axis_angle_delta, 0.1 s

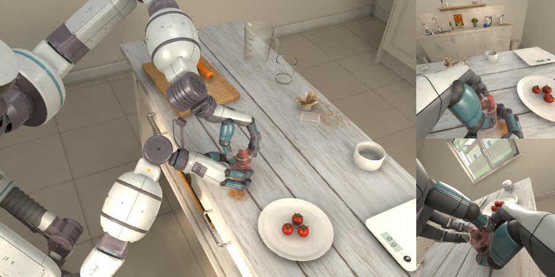R 783 228 50, 56 70 -44, 79 -62 1, 46, tips 22 23 153, 29 89 155, 6 90 154. L 784 234 102, 34 -26 -90, -62 -78 -1, 47, tips 21 -20 153, 30 -87 155, 6 -88 154. Camera 967 -597 939, -24 69 -68, 94 34 2

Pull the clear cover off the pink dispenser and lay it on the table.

right position: 0.0 0.0 -0.1; rotation: 0.74 -0.66 0.12 0.1; gripper: 3.2; thumb: 0.3 3.6 -0.9; index: 0.0 -2.3 -0.6; middle: 0.0 -1.2 -0.3
left position: 0.0 0.0 0.2; gripper: 3.1; thumb: 0.3 -3.7 -0.9; index: 0.0 2.4 -0.7; middle: 0.1 1.3 -0.4
